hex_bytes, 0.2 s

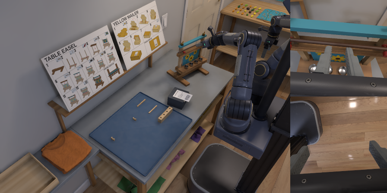R 821 875 1369, 1 100 0, 62 0 79, 110. L 379 863 1453, -51 57 65, 79 0 62, 25. Base. Camera 1159, 0 69 73, 100 0 0

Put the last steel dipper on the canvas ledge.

7F98007FF8008008000007537FC6BE7F87FA7FB69A800800800
